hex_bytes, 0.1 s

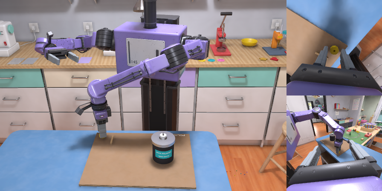R -370 478 1271, 72 12 -68, -66 -18 -73, 94. L -202 733 1050, 0 100 0, -30 0 95, 42. Camera 773, -1 47 88, 100 3 0

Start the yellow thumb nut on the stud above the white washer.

8008008008008008000008027F981A8008008008E1
